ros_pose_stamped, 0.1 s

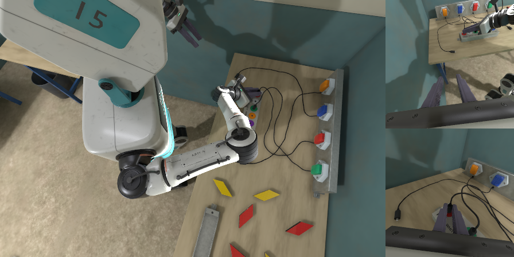R 583 104 65, 81 20 -55, 24 -97 0, 15. L 346 413 163, 55 -34 -76, -52 -86 0, 40. Base. Camera 234 -310 861, -1 35 -94, 98 -20 -8
right_pose: {position: {x: 0.5834, y: 0.1045, z: 0.0648}, orientation: {x: -0.874, y: -0.104, z: -0.471, w: 0.057}}
right_gripper: {position: 0.0146}
left_pose: {position: {x: 0.3459, y: 0.4129, z: 0.1634}, orientation: {x: 0.905, y: -0.251, z: 0.330, w: 0.094}}
left_gripper: {position: 0.0402}
base: {forward: 0.0000, left: 0.0000, turn_left: 0.000}

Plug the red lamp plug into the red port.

right_pose: {position: {x: 0.5808, y: 0.1034, z: 0.0472}, orientation: {x: -0.883, y: -0.105, z: -0.454, w: 0.056}}
right_gripper: {position: 0.0000}
left_pose: {position: {x: 0.3470, y: 0.4132, z: 0.1628}, orientation: {x: 0.905, y: -0.251, z: 0.330, w: 0.094}}
